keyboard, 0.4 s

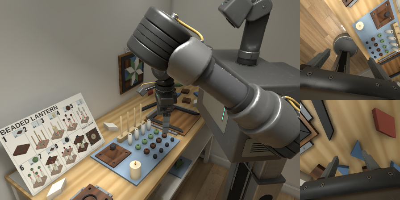R 143 716 1523, 0 100 -1, -63 0 78, 67. L 58 446 678, 0 100 0, -12 0 99, 110. Base. Camera 779, 1 47 88, 100 -3 0

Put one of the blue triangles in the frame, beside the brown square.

R> a1 w15 q6
